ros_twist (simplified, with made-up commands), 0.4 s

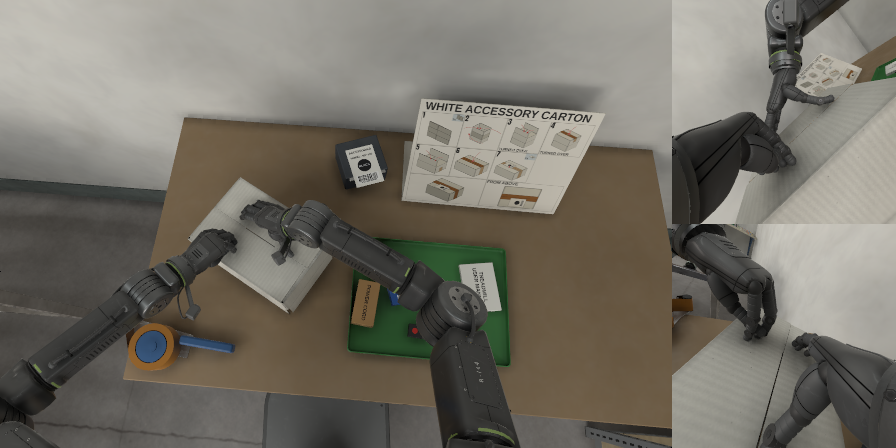R 514 120 191, -17 19 -97, 67 74 2, 81, tips 9 -31 88, 20 109 91, 11 108 92, -7 109 89, -26 105 70. L 486 190 203, 35 -32 -88, -66 59 -48, 0, tips 10 -55 94, 17 -35 102, 2 -43 105, -11 -43 103, -24 -44 92. Base. Camera 247 -39 1066, 32 0 -95, 0 -100 0

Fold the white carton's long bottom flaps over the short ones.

right_twist: {linear: {x: 0.037, y: -0.029, z: 0.117}, angular: {x: 0.10, y: 0.12, z: 0.01}}
right_gripper: {position: 0.081}
right_thumb: {thumb_x: 0.007, thumb_y: 0.000, thumb_z: 0.001}
right_index: {index_x: 0.000, index_y: 0.000, index_z: 0.000}
right_middle: {middle_x: -0.009, middle_y: 0.007, middle_z: -0.002}
right_ring: {ring_x: -0.007, ring_y: 0.005, ring_z: -0.003}
right_little: {little_x: 0.000, little_y: 0.000, little_z: 0.000}
left_twist: {linear: {x: -0.041, y: 0.039, z: 0.120}, angular: {x: -0.02, y: -0.03, z: 0.00}}
left_gripper: {position: 0.000}
left_thumb: {thumb_x: -0.014, thumb_y: 0.062, thumb_z: 0.045}
left_index: {index_x: 0.008, index_y: -0.040, index_z: 0.019}
left_middle: {middle_x: -0.004, middle_y: -0.024, middle_z: 0.012}
left_ring: {ring_x: 0.000, ring_y: 0.000, ring_z: 0.000}
left_little: {little_x: 0.000, little_y: 0.000, little_z: 0.000}
cmd_vel: {linear: {x: 0.000, y: 0.000}, angular: {z: 0.000}}
